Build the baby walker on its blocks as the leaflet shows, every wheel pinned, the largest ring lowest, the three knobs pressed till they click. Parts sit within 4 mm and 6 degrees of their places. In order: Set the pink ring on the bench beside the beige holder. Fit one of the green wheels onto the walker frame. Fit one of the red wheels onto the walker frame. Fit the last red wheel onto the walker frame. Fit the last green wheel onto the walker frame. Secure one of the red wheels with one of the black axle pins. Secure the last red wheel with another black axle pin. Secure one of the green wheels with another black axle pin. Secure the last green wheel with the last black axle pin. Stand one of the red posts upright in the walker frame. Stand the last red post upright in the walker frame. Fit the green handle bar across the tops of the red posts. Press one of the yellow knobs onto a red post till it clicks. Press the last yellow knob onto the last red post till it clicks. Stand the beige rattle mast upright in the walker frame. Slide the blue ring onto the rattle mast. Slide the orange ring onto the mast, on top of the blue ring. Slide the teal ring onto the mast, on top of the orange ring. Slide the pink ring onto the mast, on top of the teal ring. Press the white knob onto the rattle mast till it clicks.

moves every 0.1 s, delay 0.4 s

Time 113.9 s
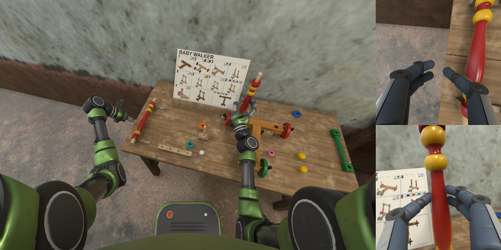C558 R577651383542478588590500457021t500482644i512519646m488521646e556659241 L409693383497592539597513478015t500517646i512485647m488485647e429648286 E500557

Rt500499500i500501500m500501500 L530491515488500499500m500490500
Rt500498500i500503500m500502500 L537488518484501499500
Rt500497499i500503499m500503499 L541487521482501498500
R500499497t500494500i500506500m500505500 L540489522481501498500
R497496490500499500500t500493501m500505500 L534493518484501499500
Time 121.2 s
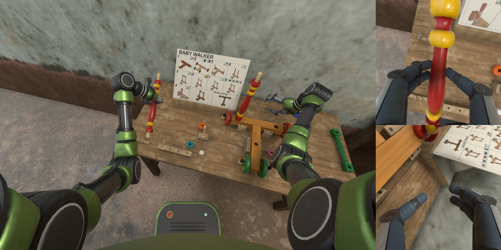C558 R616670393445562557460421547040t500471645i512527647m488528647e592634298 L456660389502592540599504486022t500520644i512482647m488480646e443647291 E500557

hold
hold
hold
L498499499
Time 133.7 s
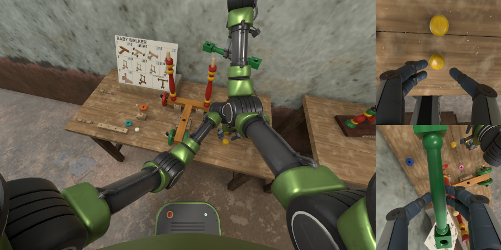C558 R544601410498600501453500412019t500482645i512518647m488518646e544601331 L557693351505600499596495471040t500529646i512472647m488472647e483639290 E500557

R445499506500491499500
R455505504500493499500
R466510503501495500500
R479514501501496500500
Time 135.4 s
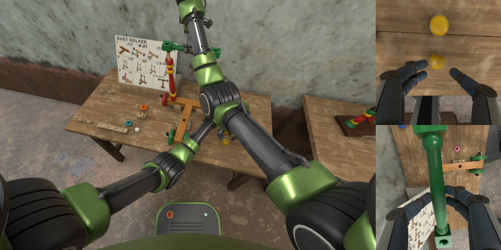C558 R505601416500600500476500403019t500482645i512518647m488518646e526592329 L557693351505600499596495471040t500529646i512472647m488472647e483639290 E500557

R499502500498500501500 L500507499500501500500t500502500i500497500m500497500
R499506500497500502500 L500514499
R499509500497500502500 L500519499t500502500i500498500
R499509500 L500519499500500500500
R499511499 L500517498
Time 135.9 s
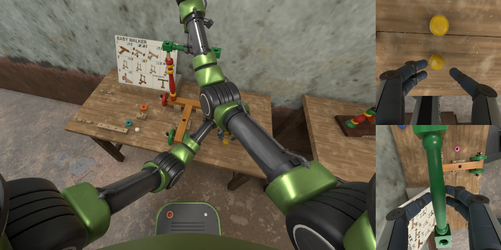C558 R505602416500600499476499403019t500482645i512518647m488518646e526591330 L557694351505600499596495471041t500529646i512472647m488472647e483639290 E500557

R500514498 L500515498
R500520498
R500523498 L500504499500500500500
R500521499
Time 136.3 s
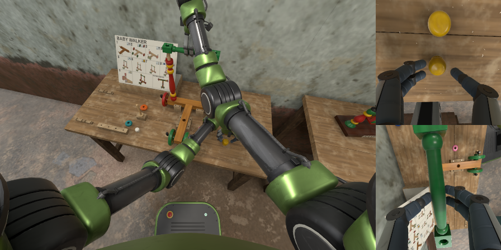C558 R505605416498600497476496403019t500482645i512518647m488518646e527592330 L558701351505600498595495470044t500531646i512470647m488470647e484638290 E500557

R500515499
R500509498
R499504498
R499501498
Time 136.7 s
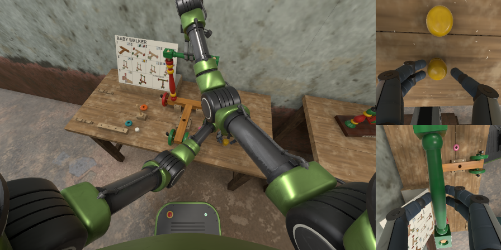C558 R505613416498600497476496403019t500482645i512518647m488518646e527597328 L558704351504600498595495470045t500531646i512470647m488470647e484638290 E500557

hold
Rt500513495m500487495
hold
hold
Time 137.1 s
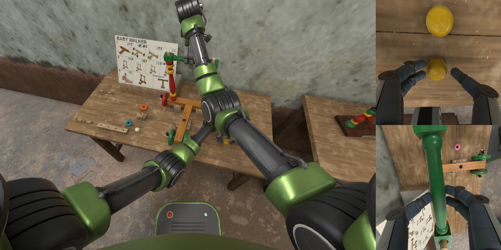C558 R505616416498600497476496403019t500482645i512518647m488518646e527598328 L558704351504600498595495470045t500531646i512470647m488470647e484638290 E500557

R500500499t500507498i500493498m500493498 L499499500t500495500i500505500m500506500
Rt500501500i500500501m500500501 L499500500
Rt500499500i500502500m500502500 Lt500495500i500505500m500506500
Rt500498500i500503500m500503500 Lt500495500i500505500m500506500
Rt500496499i500503499m500504499 Lt500495500i500505500m500506500
Rt500493500i500507500m500506500 Lt500495500i500505500m500506500
Ri500506500 Lt500499500i500501500m500502499
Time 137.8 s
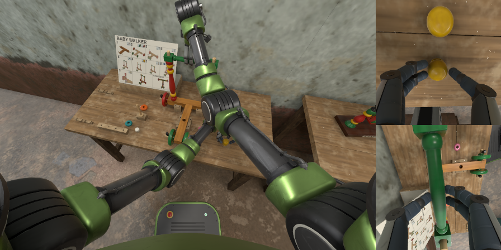C558 R505616416498600497476496403021t500480645i512519647m488519647e527598328 L558704351504600498595495470035t500527646i512474647m488475647e484638291 E500557

Ri500504500 Lt500487495i500509497m500510496
Lt500476489i500517493m500519492
L499498499t500468484i500524490m500526489
L499492499500499500500t500470485
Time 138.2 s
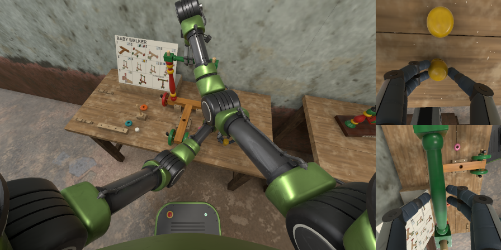C558 R505616416498600497476496403033t500474645i512525647m488524647e527598328 L558704351504600498595495470030t500525646i512478647m488478648e484638291 E500557

L497485500500497499500t500472486
L491477503500493499500i500524490
L483473507500490498500t500472487
R499498498 L473467512500486497500
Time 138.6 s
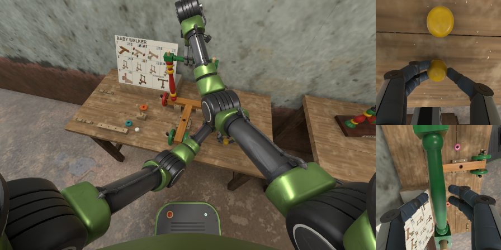C558 R505616416498600497476496403036t500473645i512526647m488525647e527598328 L557703351504600498595495471026t500521644i512478646m488478647e484638290 E500557

L464463517499483497500
L458460520499482497500
R500496499 L454460522499482498500
R501488498 L453460523500482498500
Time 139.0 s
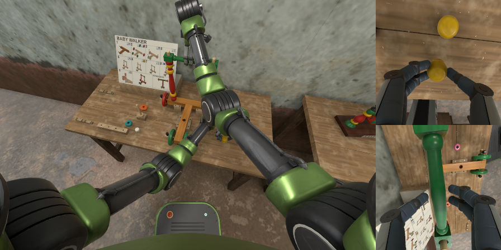C558 R505616416498600497476496403036t500473645i512526647m488525647e527598328 L552694354507600499598493481026t500521644i512478646m488478647e479641288 E500557

R501479497501500500500 L453461523500483499500
R503474492502501500500 L453461523500485499500
R506473486502501500500 L453462523500486500500
R510478478502502500500 L452462524500487500500
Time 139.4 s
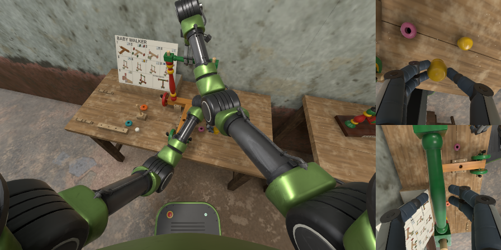C558 R505615416498600497476496403036t500473645i512526647m488525647e527598328 L537680362511599500599489504026t500521644i512478646m488478647e471645288 E500557

R514484472502502500500 L453462524500488500500
R517493466503502500500 L453461525500490501500
R520501462503502500500 L454461525501491501500
R522513460502502500500 L455460525500491501500
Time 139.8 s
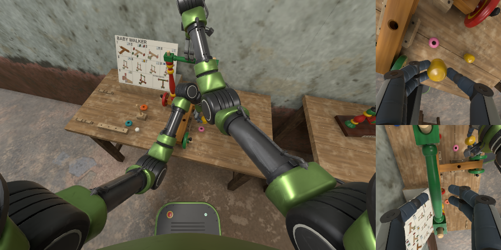C558 R507606412498600499475498403036t500473645i512526647m488525647e528598328 L520666370512599502597488522026t500521644i512478646m488478647e466644291 E500557

R523523460502503500500 L456460525500492501500
R526535462502503500500 L456459525500493502500
R528544465502503499500 L457458525500494502500
R530550469502503499500 L458457525500495503500
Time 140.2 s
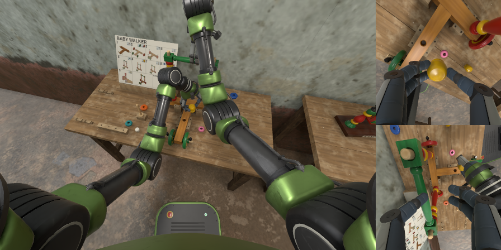C558 R513605400497600503472502404036t500473645i512526647m488525647e530610323 L503653380511599504593488534026t500521644i512478646m488478647e461641298 E500557

R531553472502503499500 L460456525500496503500
R531554476502504500500 L462454526499496503500
R532555478501504500500 L463453527499497503500
R533555480501504499500 L466451528499498503500
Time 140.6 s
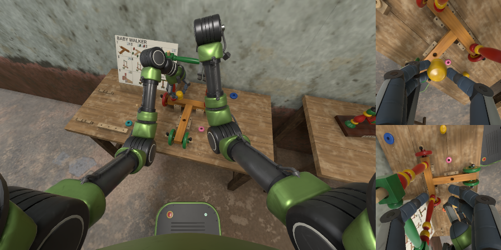C558 R523620388498600507468506405036t500473645i512526647m488525647e536628311 L488638389509599504591490541026t500521644i512478646m488478647e456633309 E500557

R534556482500503499500 L470451529499499503500
R534556484500503499500 L478452530499499503500
R534556485500503499500 L485454529
R534555486500504499500 L495459528500500503500
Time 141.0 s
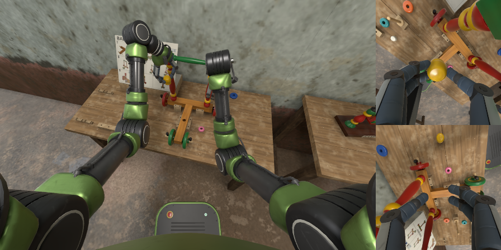C558 R534640380498600509464508407036t500473645i512526647m488525647e544643296 L474622399505600503589494545026t500521644i512478646m488478647e451620321 E500557

R533555486499504499500 L504464526
R533556487499504499500 L514471525499501503500
R532557488498503499500 L520477524t500473488i500525490m500527489
R528555490498503499500 L524485520499501502500
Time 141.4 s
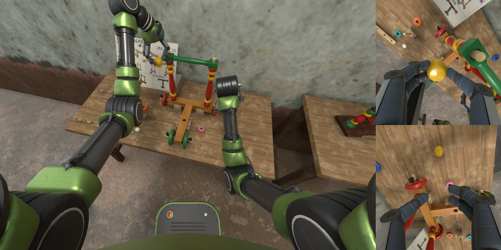C558 R546660375500600509461508408036t500473645i512526647m488525647e551651281 L467606410502600501589497545026t500521644i512478646m488478647e449601331 E500557

R524551492498503499500 L523492515
R516542494 L518500510500501501500
R509531496499502499500 L511505506
R504517498 L505506502
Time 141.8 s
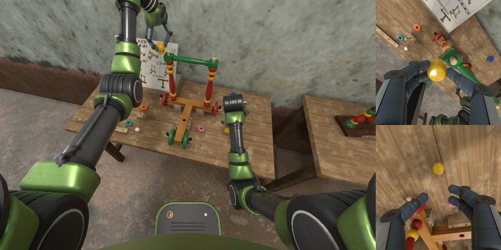C558 R558680371501600506457506410036t500473645i512526647m488525647e555655270 L473597419500600499590501545026t500521644i512478646m488478647e453584337 E500557

hold
hold
L500499498
hold
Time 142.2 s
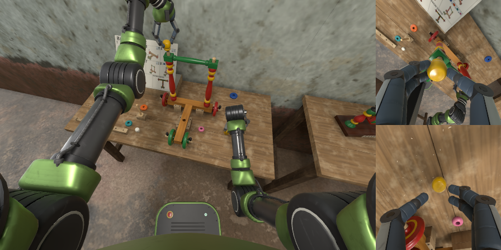C558 R562693370502600504454505411036t500473645i512526647m488525647e556656267 L478598423498600499590502544026t500521644i512478646m488478647e456579337 E500557

hold
hold
R499507500t500496501i500504500m500505500 L500501499502500501500
R499514500 L500503499503500502500
R499520500 L501505499
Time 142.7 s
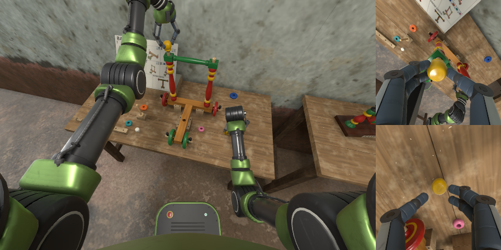C558 R562693370502600504454505411036t500473645i512526647m488525647e556656266 L479598423499600499590502544026t500521644i512478646m488478647e456580337 E500557

R500520500t500498500 L500507498
R500519500 L500510498
R500516500 L500511498
L500509499
L500507499
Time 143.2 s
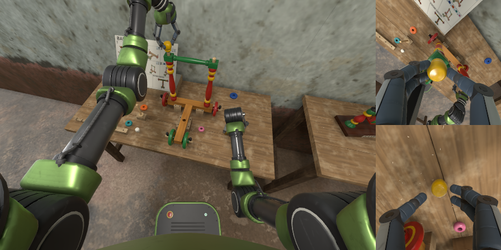C558 R562698370502600504454505411043t500470646i512530647m488530647e556656266 L479600423497600502590502544026t500521644i512478646m488478647e456582337 E500557

R500500499 L499507498
L499508498
L499510498
L499513499
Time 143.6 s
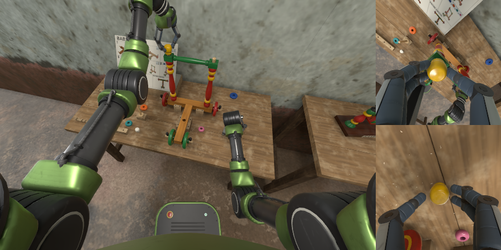C558 R562704370502600504454505411045t500469646i512530647m488530647e556656266 L479603423497600502590502544026t500521644i512478646m488478647e456585336 E500557

L499513499
L499511499t500472486i500524491m500526490
L499506499
L499501499
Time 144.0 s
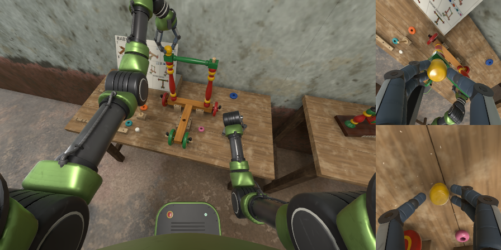C558 R562704371502600505454505411045t500469646i512530647m488530647e556656266 L479605423497600503590501544026t500521644i512478646m488478647e456586337 E500557

L499496499
L499492499
L500492498
L500492497
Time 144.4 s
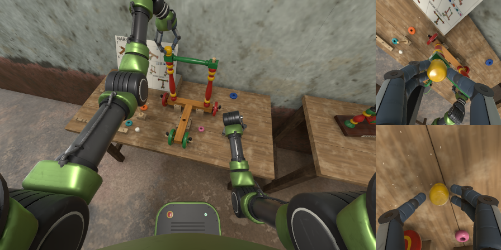C558 R562704371502600505454505411045t500469646i512530647m488530647e556656267 L479605424497600502590502544026t500521644i512478646m488478647e456585337 E500557

hold
hold
hold
hold
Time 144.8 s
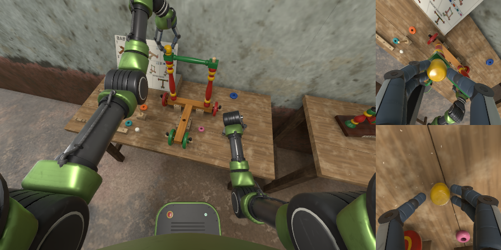C558 R562704370502600504454505411045t500469646i512530647m488530647e556656265 L479603423497600501590502544026t500521644i512478646m488478647e456584336 E500557

hold
hold
R499500500
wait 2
R500499499
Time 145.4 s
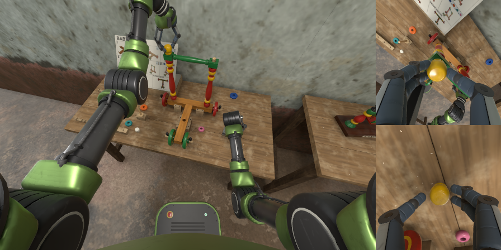C558 R562704370502600504454505411045t500469646i512530647m488530647e556656265 L479603423497600502590502544026t500521644i512478646m488478647e456584336 E500557

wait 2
L499502498
L499505498
L499505499
L500502499
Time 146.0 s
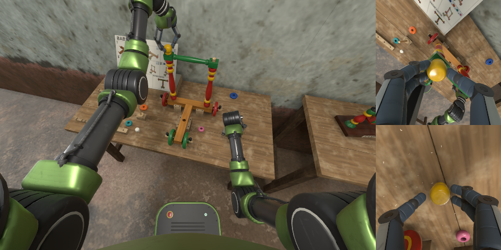C558 R562704370502600504454505411045t500469646i512530647m488530647e556656266 L479603423497600502590502544026t500521644i512478646m488478647e456584336 E500557

L500499498
hold
hold
R500500498499500500500t500505500i500495500m500495500 Lt500478491i500519493m500520493
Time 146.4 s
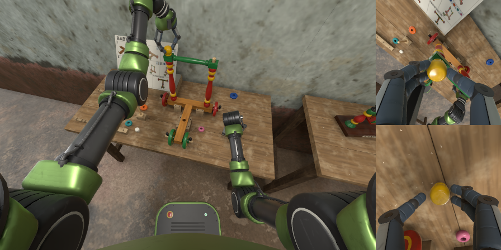C558 R562704370502600504454505411045t500469646i512530647m488530647e556656266 L479605423497600502590502544026t500521644i512478646m488478647e456585336 E500557

R500501498 Lt500492498i500507498m500507498
Rt500505500i500495500m500495500 L500498499t500501500i500499500m500499500
Rt500505500i500495500m500495500 Lt500502500i500498500m500498500
Rt500505500i500495500m500495500 Lt500503500i500497500m500497500
Rt500506500i500494500m500495500 L499498498t500503500i500496500m500496500
Rt500501500i500499500m500499500 L499490497502501500500t500506501i500495500m500495500
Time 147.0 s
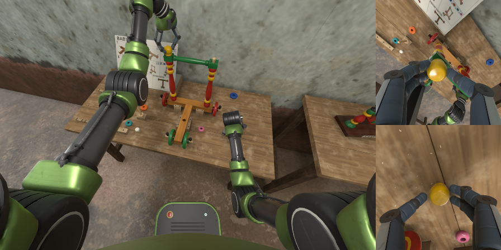C558 R562704370502600504454504411037t500473646i512526647m488526647e556656266 L479604423497600502590502544028t500522644i512477647m488477647e456585336 E500557

Rt500513495i500490497m500491497 L498481496504501500500t500504501
Rt500524489i500481493m500482493 L494476494507502501500t500503501i500498500
R500498499t500531484i500475489m500475490 L488476490509502501500
R500489499500499500500i500474489 L480481484510503502500
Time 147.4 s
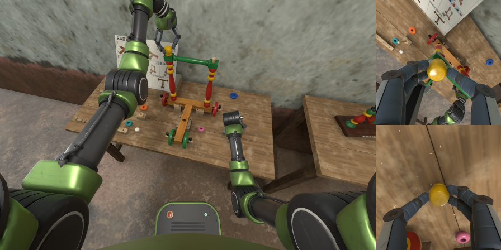C558 R562704370502600504454504411030t500476646i512523647m488523647e556656266 L479604423497600502590502544035t500526644i512473647m488473647e456585336 E500557

R499477500t500528487i500473489m500474490 L473488479512504502500t500501500
R498462504499499500500 L467497474514504502500
R496451508498499501500 L463506471516505502500
R495442513498499501500 L461517469518505502500
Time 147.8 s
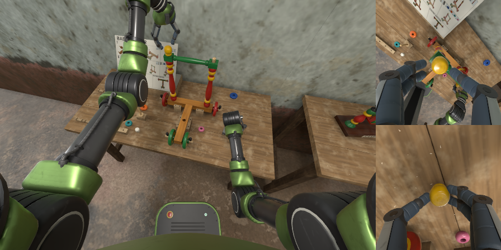C558 R562704370502600503454504411026t500479644i512523647m488522647e556656266 L476596421496599511591499542042t500529645i512471647m488470647e455590335 E500557

R493439515498499501500 L462527469519506503500
R493437517498499501500 L466537470520506503500
R492437518 L469544472521507504500
R493436518499498500500 L472549474521507504500
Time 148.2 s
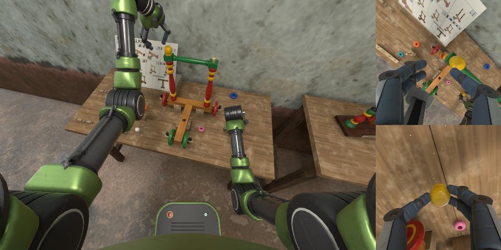C558 R561691372502600502456503410026t500479644i512523647m488522647e556655272 L465596413495595529593494536043t500530645i512471647m488470647e448608328 E500557

R492436517499498500500 L474551475521507504500
R493436516 L476552477521506503500
R492436515499499501500 L477553479522506503500
R492436514 L477553481522507503500
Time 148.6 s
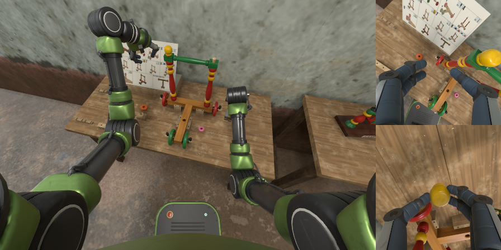C558 R559668378500600500456501410026t500479644i512523647m488522647e555649286 L453609403495584553596490526043t500530645i512471647m488470647e442632310 E500557

R492436513499500501500 L477553482522507504500
R491436513 L477552483522507504500
R489437514499499500500 L477553484522506504500
R485439516 L477553485523506504500
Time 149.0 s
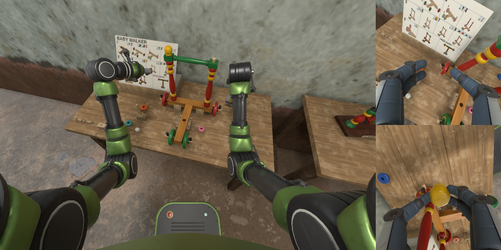C558 R556646385500600499458500409026t500479644i512523647m488522647e553640301 L444627396497567574598488515043t500530645i512471647m488470647e439650284 E500557

R480441518 L477553487523506504500
R475445523 L478553489523506504500
R470451527 L479552491522506504500
R468459530 L481550495521506504500
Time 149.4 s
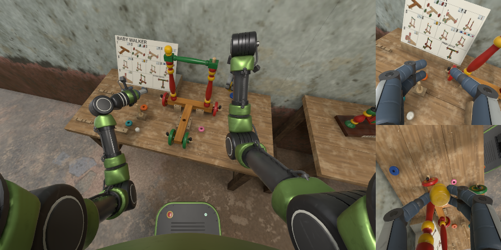C558 R553623390500600498459498409026t500479644i512523647m488522647e550626316 L436646391501545589599490504043t500530645i512471647m488470647e441657262 E500557

R468467531 L484545500519506504500
R471478527501500501500 L490534504516504503500
R477488521t500527488i500472488m500474489 L495524506512503502500
R485498513 L499512504
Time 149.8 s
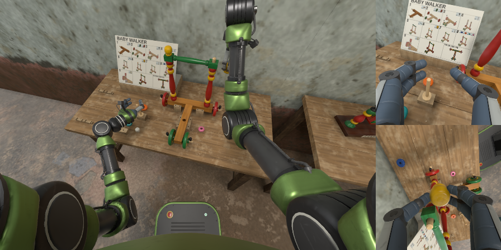C558 R543604399500600498459498409026t500479644i512523647m488522647e544609327 L428665388507519598600495494043t500530645i512471647m488470647e442658256 E500557

R493503507
R498504503 L501500500501500501500
R500502500 L501499499500500501500
hold
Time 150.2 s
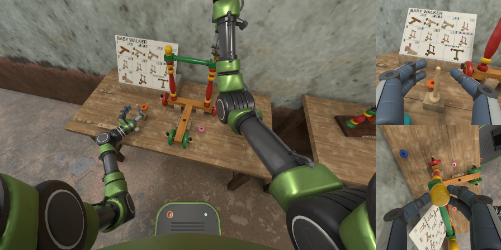C558 R533597408499600498459498409026t500479644i512523647m488522647e539599331 L425677389512501599599499488043t500530645i512471647m488470647e439657261 E500557

L501499499
hold
hold
hold
